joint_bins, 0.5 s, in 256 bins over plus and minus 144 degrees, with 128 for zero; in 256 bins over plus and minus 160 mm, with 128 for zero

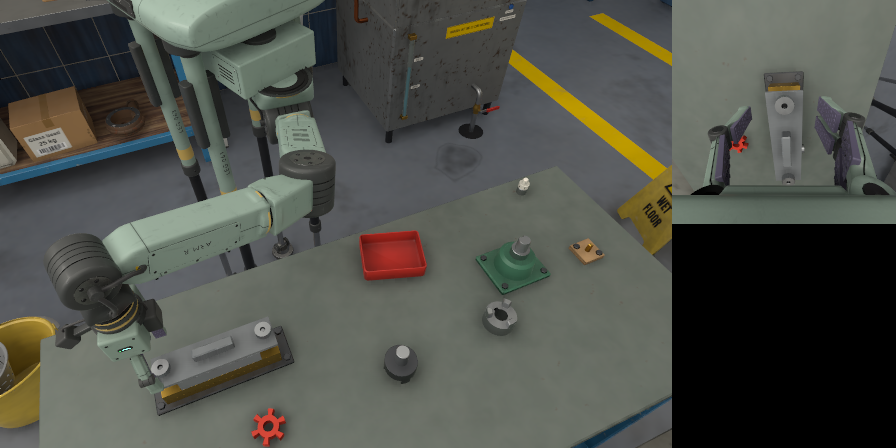R joints 26 108 81 65 77 105 20, 527 -527 986, 0 0 -100, -91 41 0, 82. Torso joints 597. Base. Camera 958 -509 1670, -48 43 -77, 68 73 -2

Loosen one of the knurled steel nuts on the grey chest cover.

127 126 129 131 129 126 128 88 128 128 128 128
